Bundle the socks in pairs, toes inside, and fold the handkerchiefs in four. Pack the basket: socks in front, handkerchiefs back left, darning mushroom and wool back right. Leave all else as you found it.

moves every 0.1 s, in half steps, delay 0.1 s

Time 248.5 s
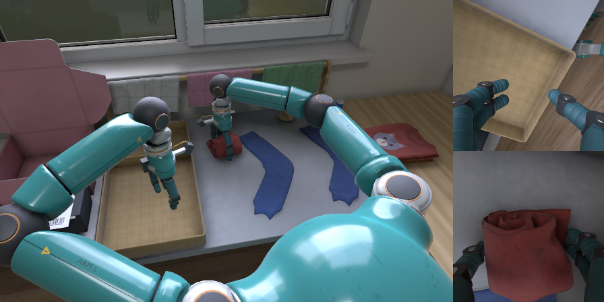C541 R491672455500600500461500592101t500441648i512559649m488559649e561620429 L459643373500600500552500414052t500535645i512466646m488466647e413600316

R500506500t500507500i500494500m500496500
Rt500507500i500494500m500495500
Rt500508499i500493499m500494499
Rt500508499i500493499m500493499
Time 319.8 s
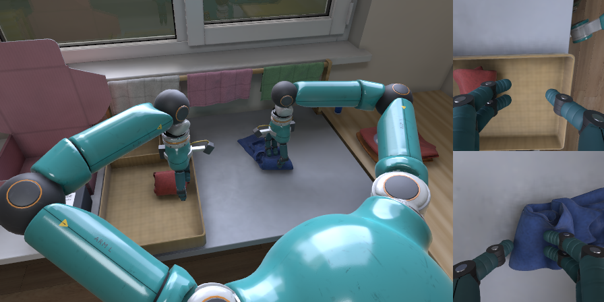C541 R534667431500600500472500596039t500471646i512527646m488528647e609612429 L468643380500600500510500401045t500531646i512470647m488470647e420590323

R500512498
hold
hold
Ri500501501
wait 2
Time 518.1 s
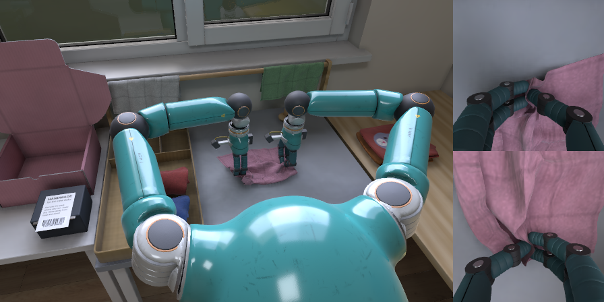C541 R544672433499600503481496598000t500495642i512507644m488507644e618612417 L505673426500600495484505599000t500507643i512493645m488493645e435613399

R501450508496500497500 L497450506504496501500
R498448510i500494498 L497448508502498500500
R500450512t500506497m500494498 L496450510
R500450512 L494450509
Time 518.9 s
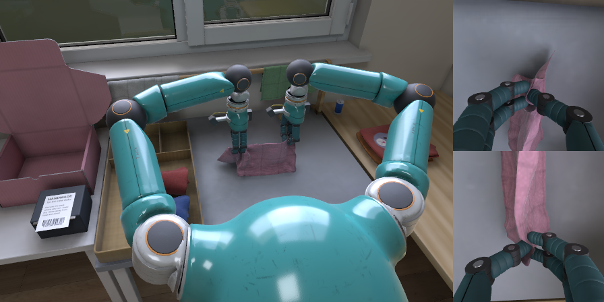C541 R544651437500600500480500598000t500494642i512506645m488507645e615605417 L503652429500600499481501598000t500507643i512493645m488493645e436603397

R496456524508500501500 L494456521510500502500
R497460528512500502500 L493460527514500502500
R497462532516500503500 L491462531515500505500
R494464534518500503500 L490464533517500505500
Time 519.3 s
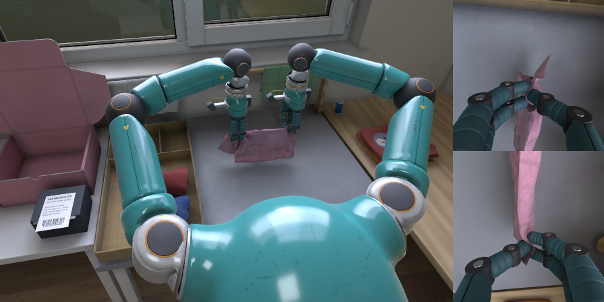C541 R543642442499600506480494598000t500494642i512506645m488507645e614600416 L502642434499600505481495598000t500507643i512493645m488493645e438598396

R494466534518500503500 L492466533518500503500
R495470528516500503500 L493472529514500502500
R496478522512500502500 L494478521512500502500
R498488512 L498488510
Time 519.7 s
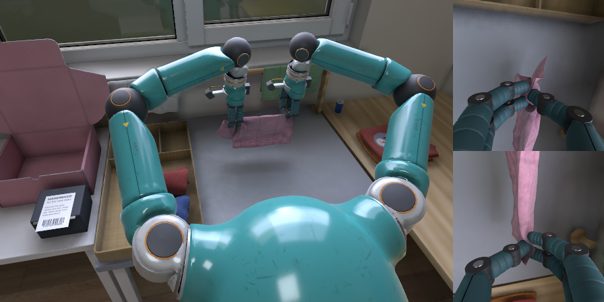C541 R542634449497598518480482596000t500494642i512506645m488507645e612598416 L500634441496599517481483597000t500507643i512493645m488493645e439594395

R499496504502500500500
hold
hold
hold
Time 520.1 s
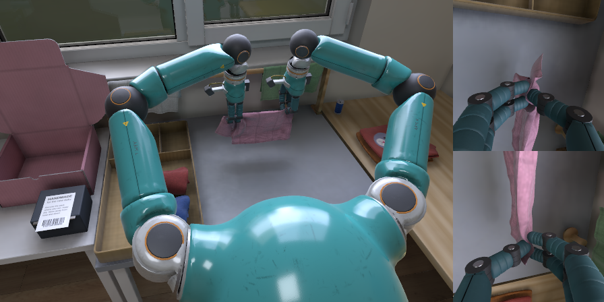C541 R542633451496598521481479596000t500494642i512506645m488507645e612597416 L500633442496598519481480596000t500507643i512493645m488493645e439593395

hold
hold
hold
hold
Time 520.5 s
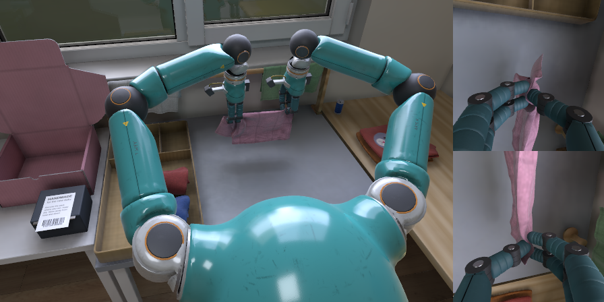C541 R542633451496598521481479596000t500494642i512506645m488507645e612597416 L500633442496598520481480596000t500507643i512493645m488493645e439594395

hold
hold
hold
R500506512502500500500 L496506513502500500500
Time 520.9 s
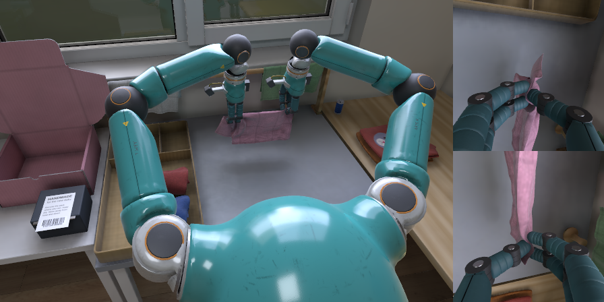C541 R542633451496598521481479596000t500494642i512506645m488507645e612597416 L500633442496598519481480596000t500507643i512493645m488493645e439594395

R498512526504500501500 L494510525504500501500
R498516538506500501500 L492516535506500501500
R497516542506500501500 L491518543506498501500
R497516544508500501500e493506505 L490518545506500501500
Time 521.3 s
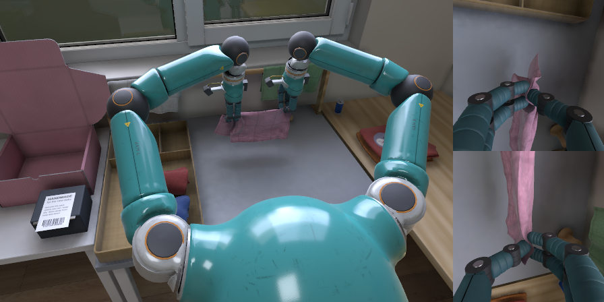C541 R542635457496597524481476595000t500494642i512506645m488506645e611599417 L498636448495597523481477595000t500507643i512493645m488493645e439595395

R496518546508500501500e493506505 L490516545508500501500
R496518546508500501500e493506505 L491518543508500501500
R496518546508500501500e493512507 L491518543508500503500
R497518544508500501500e490514509 L490518545508500503500
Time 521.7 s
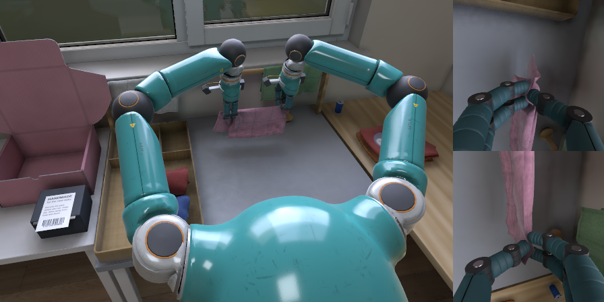C541 R540639467495596529481471594000t500494642i512506645m488506645e609600418 L496639458494596527481472594000t500507643i512493645m488493645e441598397

R497518542506500501500e491510507 L491516543508500501500
R498514536506500501500 L492514535506500501500
R497510528 L494510525506500501500
R500506514504500501500 L498506514
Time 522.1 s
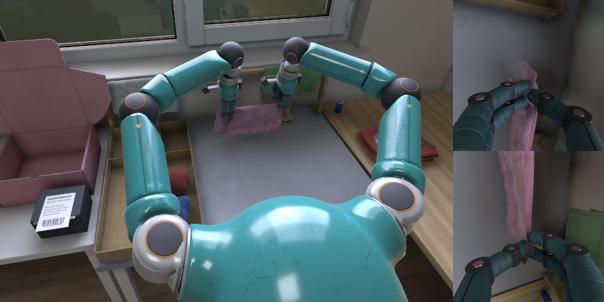C541 R540642476494594533481467592000t500494642i512506645m488506645e607603420 L495643467493595531482468593000t500507643i512493645m488493645e444600399

R501502504
hold
L498500500
hold
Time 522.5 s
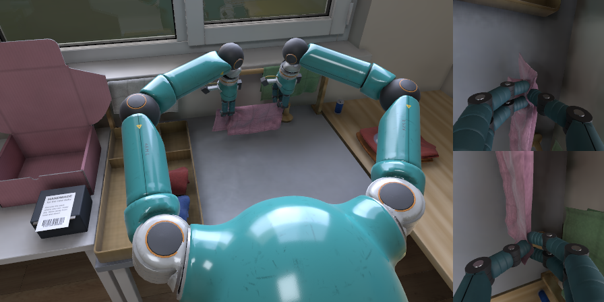C541 R540643477494594534481465592000t500494642i512506645m488506645e607603420 L495643468493594533482466592000t500507643i512493645m488493645e444601399

hold
L500500500
hold
hold
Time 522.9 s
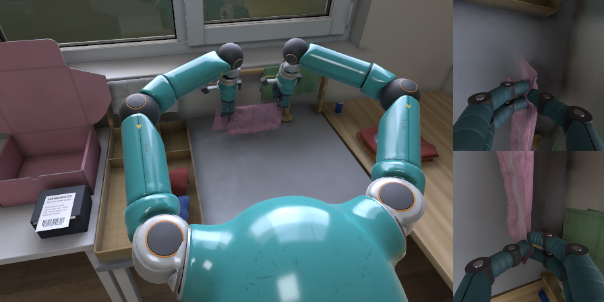C541 R540643477494594534481465592000t500494642i512506645m488506645e607603420 L495643468493594533482466592000t500507643i512493645m488493645e444601399

hold
hold
hold
hold
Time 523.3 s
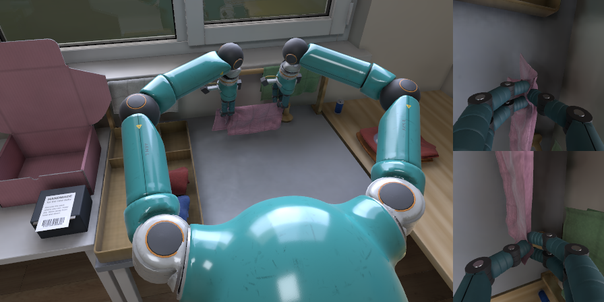C541 R540643477494594534481465592000t500494642i512506645m488506645e607603420 L495643468493594533482466592000t500507643i512493645m488493645e444601399

hold
hold
hold
R500512498 L500510498
R501522496 L501522496
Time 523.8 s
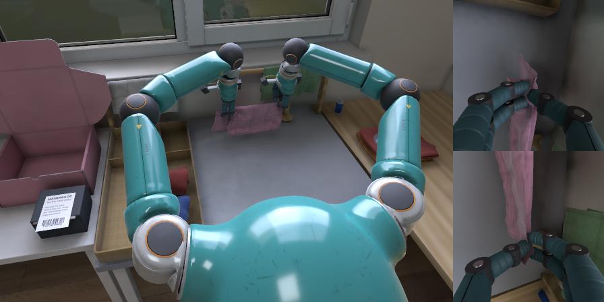C541 R540643477494594534481465592000t500494642i512506645m488506645e607603420 L495643468493594533482466592000t500507643i512493645m488493645e444601399

R501530494498500502500 L503530496
R502532490 L503530492
R503528482500500500500 L505528483502500500500
R504522476502500500500 L504522474504500501500e483500495
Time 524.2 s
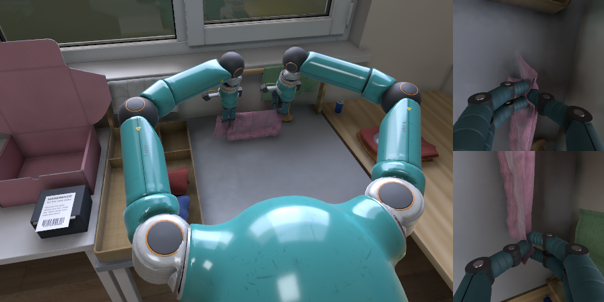C541 R540649475493594533482466592000t500494642i512506645m488506645e609606420 L495650466493594533482466592000t500507643i512493645m488493645e443603399

R507516469502500500500 L505516468e483494493
R508514465504500501500 L508512467502500500500
R506514464 L508514465504500501500
R506516466502500500500 L508516465
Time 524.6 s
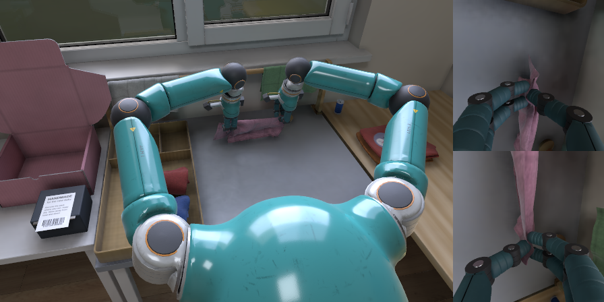C541 R541653469493593536482463591000t500494642i512506645m488506645e613607419 L497653460493593536482464591000t500507643i512493645m488493645e439603398

R505518468504500501500 L506518466502500500500
R505520468504500503500 L505520468504500501500
R507522469504500503500 L507524471504500501500
R507522471504500501500 L507524471504500501500
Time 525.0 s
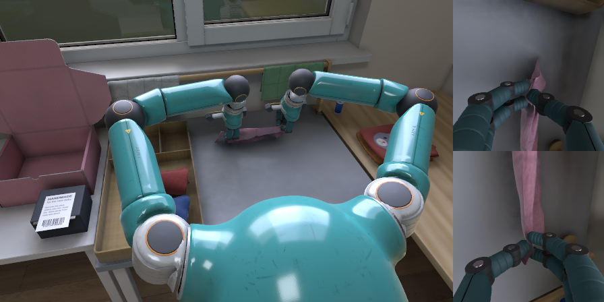C541 R543657462492592538483461590000t500494642i512506645m488506645e618608416 L498657452492592539482461590000t500507643i512493645m488493645e436604397

R505524470504500501500 L505524470504500501500
R505524470504500501500 L505524470
R505524470e513500492 L507524471504500501500
R507524471504500501500 L507524471
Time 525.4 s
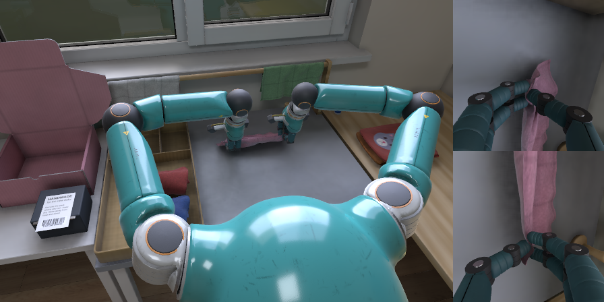C541 R544662455492591541483458589000t500494642i512506645m488506645e622610415 L499663446492591541482458589000t500507643i512493645m488493645e434606397

R505524470504500501500 L505524470504500501500
R505524468504500501500 L505524470504500501500
R505524468504500501500 L507524471504500501500
R507522469504500501500 L507522469504500501500
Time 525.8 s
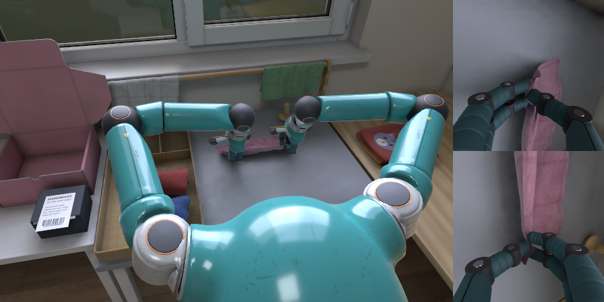C541 R545668449491589544483455588000t500494642i512506645m488506645e624611413 L500668440491589544483455588000t500507643i512493645m488493645e433608397

R507520469 L508518467e506502503
R505516468 L507516469e504496501
R505512472 L505512472e504498501
R506508479500500500500 L504510478t500492497
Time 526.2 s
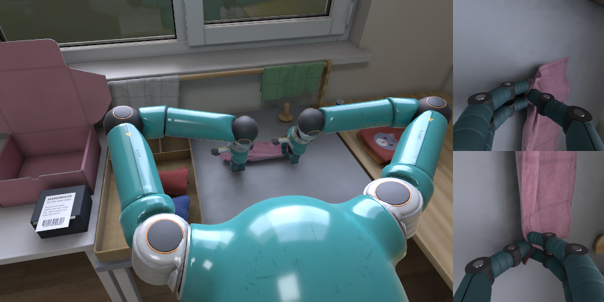C541 R546672442491589545483454587000t500494642i512506645m488506645e626612412 L502672433491589545483454587000t500507643i512493645m488493645e434608397

R502500490 L502500490
hold
Li500507497
Lt500492496m500507497
hold
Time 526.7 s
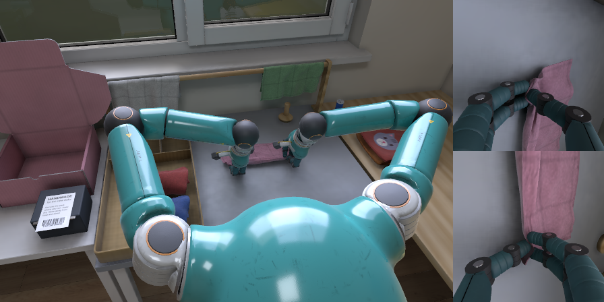C541 R547672440491588546483453587000t500494642i512506645m488506645e627613412 L502673431491589545483454587000t500506643i512493645m488493645e434609397

hold
R500498498t500505498i500495498m500495498 L500498498502500500500t500493497i500506498m500506498
R501496496t500499500i500500499m500500501 L503498496t500499499i500501499m500501499
R501496494t500493502i500506501m500505501 L503496494t500506502i500495501m500495501
R501496494t500490503i500508502m500508502e500490498 L501496494t500508502i500493501m500493501
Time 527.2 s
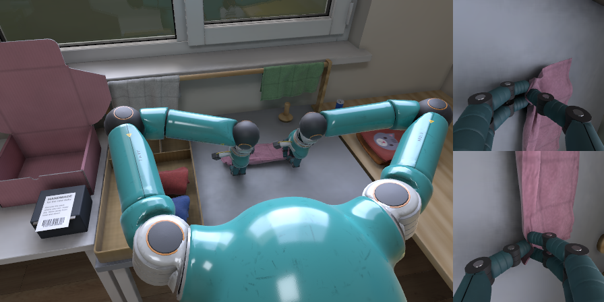C541 R547672439491588546483453587000t500494643i512507645m488507645e627613412 L502672430491588546483453587000t500507644i512493645m488492645e434608398

R501496496t500488503i500511502m500510502 L501496494t500512502i500489501m500490501
R501496496t500493501i500506501m500507501 L501498494t500506501i500494501m500495501
R501498494t500493500i500507500m500507500 L501498496t500507500i500493500m500493500
R501496496t500496500i500503500m500504500 L501494496i500496500m500496500
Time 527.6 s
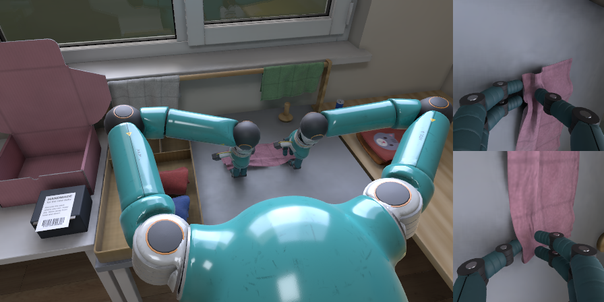C541 R547671438491589546483453587016t500483645i512516647m488516647e627611411 L503672429491588546483453587016t500517646i512484646m488484646e434607397

R501496496t500494500i500506500m500506500 L501494494t500507500i500494500m500493500
R501496496
L500498498
Lt500501500
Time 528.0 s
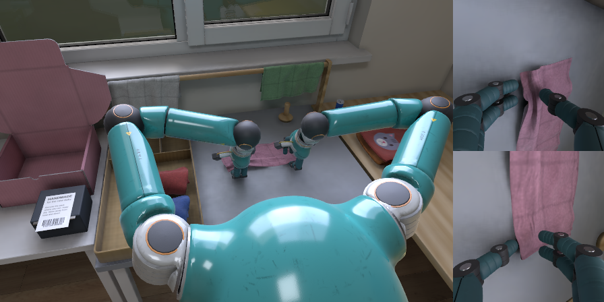C541 R547670437491588546483453587028t500477645i512522647m488522647e627611411 L503671428491588546483453587028t500523646i512478646m488478646e434607397

R500500498 Li500499500
hold
R500498500t500496500i500505500m500505500 L500498500t500504500i500495500m500496500
R502492500t500495500 L500484498t500505500i500495500m500495500
R504484499 L503468496498498500500t500504500i500496500m500496500
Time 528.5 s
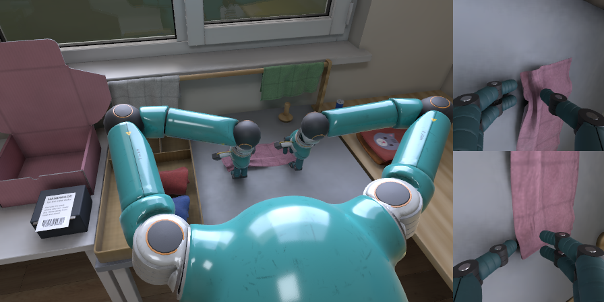C541 R547670437491588546483453587031t500475645i512523647m488523647e627611411 L503670428491588546483453587031t500524646i512477647m488476647e434607397

R507476497 L505462497498492498500t500506500i500494500m500494500
R509472497i500501500m500501500 L508464501497484495500
R510474500498500500500 L511474508493476491500
R512476504496498499500 L512482514492472488500
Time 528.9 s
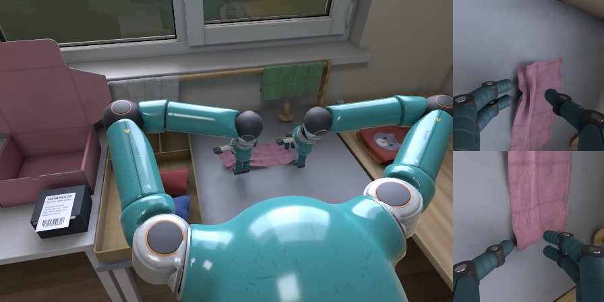C541 R549666437491588546483453587039t500471645i512527647m488527647e629609409 L504663428490589544477455586044t500531646i512470647m488470647e435603397

R515478509494498499500 L511486516490468488500
R518478511494496497500 L513486516490468486500
R522480514492496497500 L513486516492468487500
R522482514492496497500 L511488516492468488500
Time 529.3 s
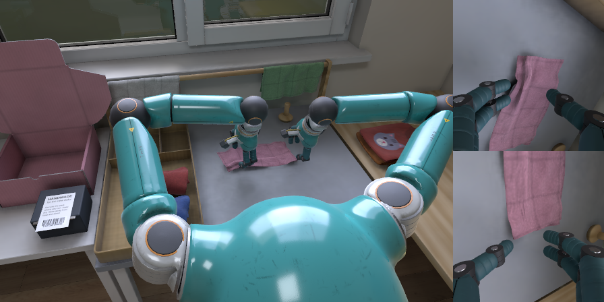C541 R552661438491590542481457588039t500471645i512527647m488527647e632607406 L506659431489593535454464581047t500532646i512469647m488469647e439603398

R522484514492496497500 L513486516492468488500
R524484514492496497500 L511486516492468487500
R522482514492496497500 L511486516492468487500
R522482514492496497500 L511486516490468488500
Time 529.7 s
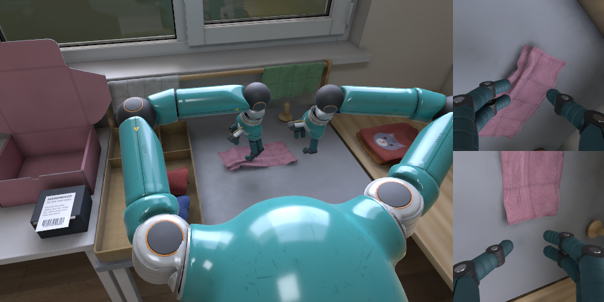C541 R557657441492593537477462590039t500471645i512527647m488527647e635606403 L509656434491596526432474569047t500532646i512469647m488469647e442603399

R524484516490496496500 L511486516490468488500
R524484516490496496500 L511488516492468488500
R522482514492498497500 L511488516492468488500
R522482514492498497500 L511488516492468488500
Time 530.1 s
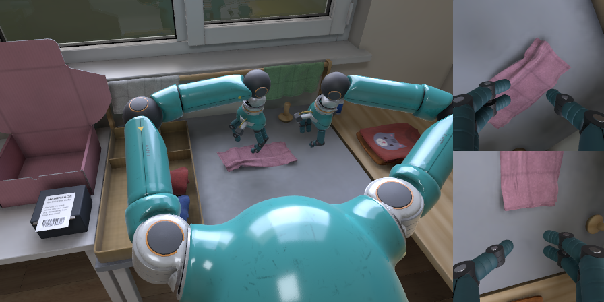C541 R562653444493595530473469591039t500471645i512527647m488527647e636605401 L512654437494598517415486552047t500532646i512469647m488469647e446604400

R522482514492496497500 L514492514493466491500
R522482514492496497500 L514496514495466495500
R522482514492496497500 L514496513492466497500
R522484514492496497500 L514498513493466495500
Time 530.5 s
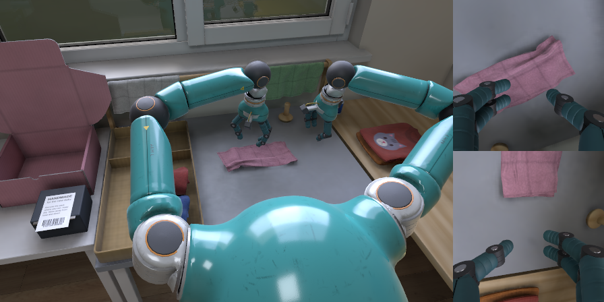C541 R567649447494597525470475592039t500471645i512527647m488527647e637604401 L515652440497599511404494529047t500532646i512469647m488469647e450604401

R522484516492496497500 L514498514495464495500
R522484514492496497500 L514498514494464497500
R522482514492496497500e496488499 L514496514492466497500
R522484514492496497500e496488499 L514498513492468497500
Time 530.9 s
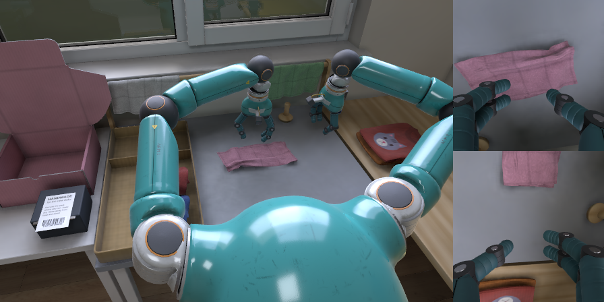C541 R571645450496598519467481592039t500471645i512527647m488527647e636604401 L518651443498600505400498503047t500532646i512469647m488469647e455604402

R518486513494498497500e495496503 L511498510494472497500
R515490509494498499500 L507498509496480497500
L505498505498490498500
L502500500
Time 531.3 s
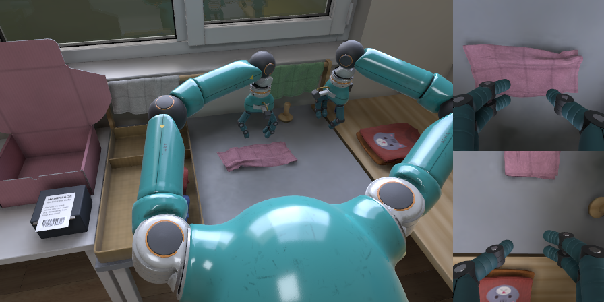C541 R575642452497599513464486592039t500471645i512527647m488527647e636603401 L520651445500600500402500482047t500532646i512469647m488469647e460604403

R500500500 L500500500
hold
hold
hold
L500510500500498500500t500499500i500501500m500501500
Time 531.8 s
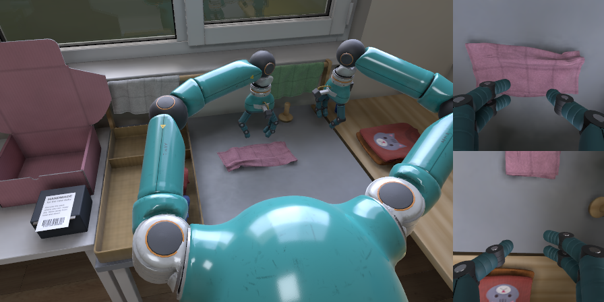C541 R576642452497599513464487592039t500471645i512527647m488527647e636603401 L521651446500600500402500481047t500532646i512469647m488469647e460604403

L500522500t500495499i500504499m500504499
L500532502500498500500t500496500i500503500m500503500
L500536502502498500500t500497500
L500540500502498500500t500492498i500506499m500506499
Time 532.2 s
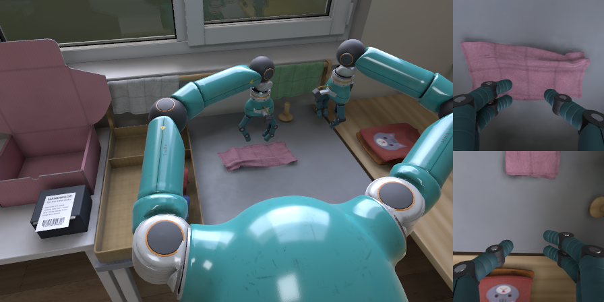C541 R576642452497599513464486592039t500471645i512527647m488527647e636603401 L521656446500600500402500479041t500529645i512471646m488471646e459606403

L500538500500498500500t500498500i500501500m500501500
L502538502500496500500t500494499i500505499m500505499
L502538502t500503501i500500501m500499501
L500538500e501512504
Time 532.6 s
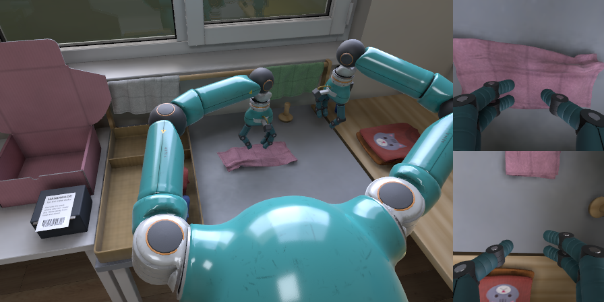C541 R576642452497599513464486592039t500471645i512527647m488527647e636603401 L521664446500600500403500477033t500524645i512475646m488475646e459611404

L500538500
L500530500i500499500
L500522500
L500512500
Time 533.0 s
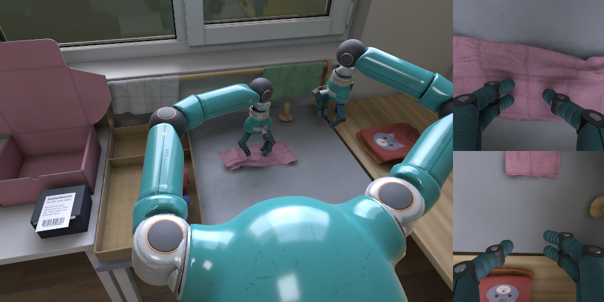C541 R576642452497599513464486592039t500471645i512527647m488527647e636603401 L521672446500600500403500477037t500527645i512474647m488473647e458614405

hold
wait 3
L500502500
L500506500
L500510500
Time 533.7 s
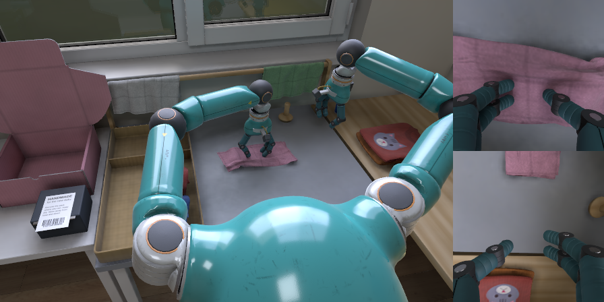C541 R576642452497599513464486592039t500471645i512527647m488527647e636603401 L521673446500600500403500477037t500527645i512473647m488473647e458615405

L500512500
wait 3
Lm500501500
Lt500497500i500502500m500503500
Lt500493498i500505499m500505499
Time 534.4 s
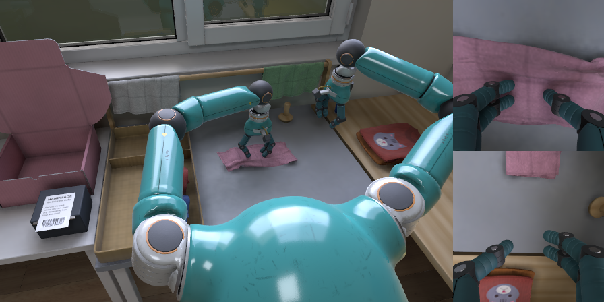C541 R576642452497599513464486592039t500471645i512527647m488527647e636603401 L521673446501600501403501477037t500528645i512474646m488474646e458615405

L498510500t500492498m500506499
Li500505499m500505499
Lt500496500i500504500m500504500
L498510500t500497500i500504500m500504500
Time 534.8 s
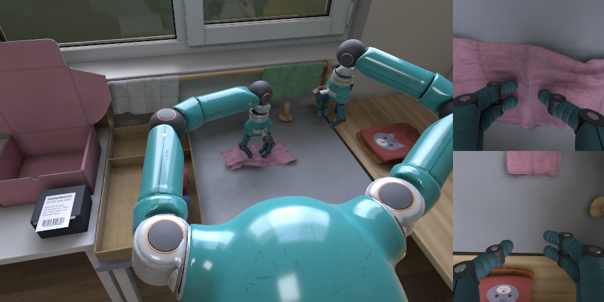C541 R576642452497599513464486592039t500471645i512527647m488527647e636603401 L521673446501600501403501477025t500521643i512479645m488479645e458615405

Lt500497500
L498510500500500500500t500497500i500503500m500503500
Lt500497500i500503500m500503500
Li500503500
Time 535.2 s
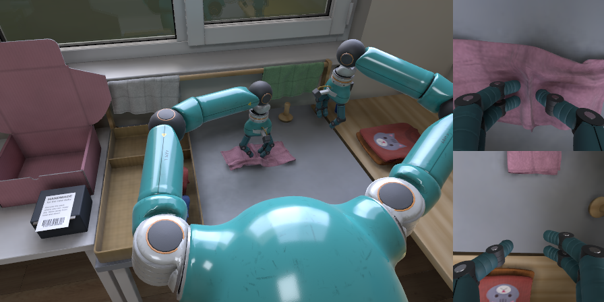C541 R576642452497599513464486592039t500471645i512527647m488527647e636603401 L521673446501600501403501477018t500517643i512482645m488483645e458615405

L500510500498500498500t500498500i500503500m500503500
Lt500498500
L498510500t500498500i500502500m500502500
L498510500500500498500t500498500i500502500m500502500
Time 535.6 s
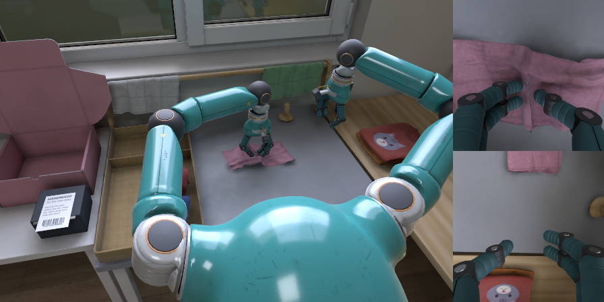C541 R576642452497599513464486592039t500471645i512527647m488527647e636603401 L521673446502600501403502477013t500515643i512485645m488485645e457615405

hold
Lt500499500i500502500m500502500
Lt500499500
Li500502500
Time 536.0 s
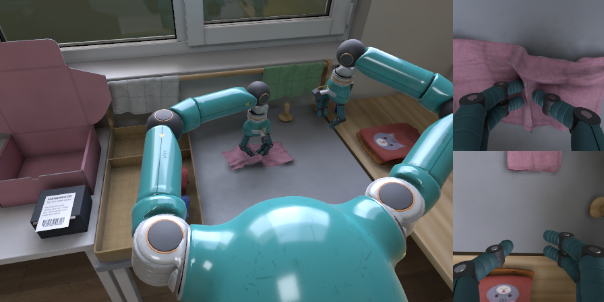C541 R576642452497599513464486592039t500471645i512527647m488527647e636603401 L521673446503600501403503477010t500513642i512487645m488487645e456616405

Lm500501500
hold
Lt500499500m500501500
hold
L500508500t500497500i500503500m500503500
Lt500494499i500505499m500505499
Lm500505499
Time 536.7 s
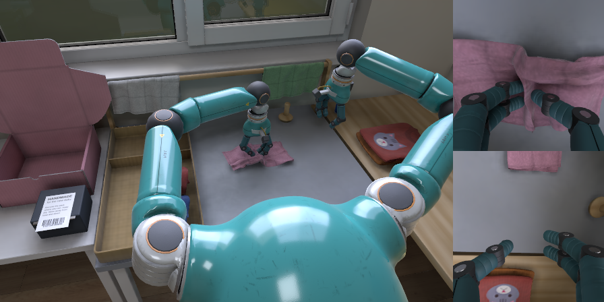C541 R576642452497599513464486592039t500471645i512527647m488527647e636603401 L521673446503600501403504477005t500511642i512489644m488489644e456616405

L500506500t500495499i500505499m500505499
Lt500495499m500505499
Li500505499
L500504500t500495498i500505499m500504499
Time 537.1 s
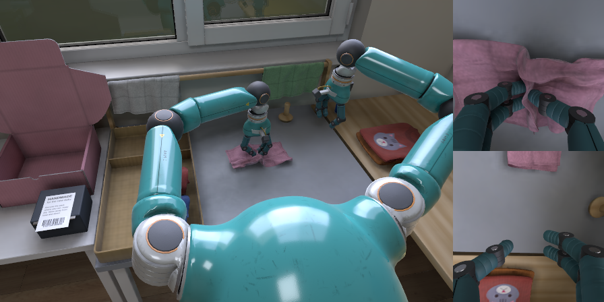C541 R576642452497599513464486592039t500471645i512527647m488527647e636603401 L521674446503600501403504477000t500508642i512491644m488493644e456616405

Lt500495498i500506499m500504499
hold
Lm500504499
Lt500494498
L498502500i500506498m500504499
L498488500
L500472500
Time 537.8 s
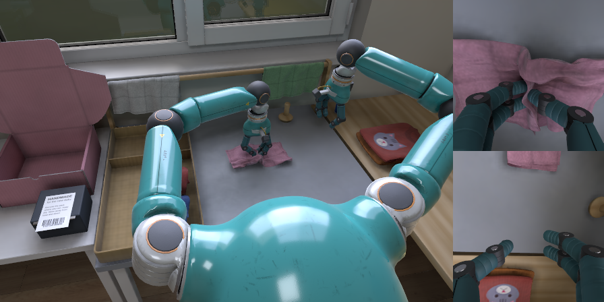C541 R576642452497599513464486592039t500471645i512527647m488527647e636603401 L521673446503600501403503477000t500507643i512492645m488493644e456616405

L500458502t500493497i500506498m500505498
L498452502
L497450504
L497450504
